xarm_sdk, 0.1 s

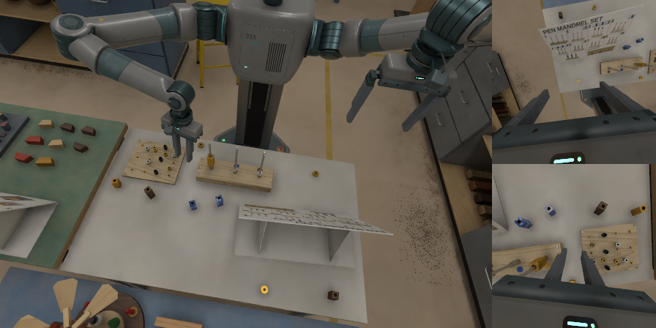R 506 -232 943, 17 -4 -98, -28 -96 -1, 36. L 524 307 1287, 0 0 -100, 0 -100 0, 128. Base. Camera 996 14 1756, -52 -2 -85, -15 99 7
right.set_servo_cartesian([505.9, -232.1, 943.2, -179.7, -10.3, -16.0])
right.set_gripper_position(241)
left.set_servo_cartesian([524.2, 307.2, 1286.8, -180.0, 0.1, 0.0])
left.set_gripper_position(850)
base.move(0.0, 0.0, 0.0)

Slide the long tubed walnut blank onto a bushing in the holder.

right.set_servo_cartesian([562.7, -281.2, 931.8, -180.1, -16.0, -24.3])
left.set_servo_cartesian([523.7, 307.6, 1287.1, -180.0, 0.1, 0.0])
base.move(-0.2, 0.0, 0.0)
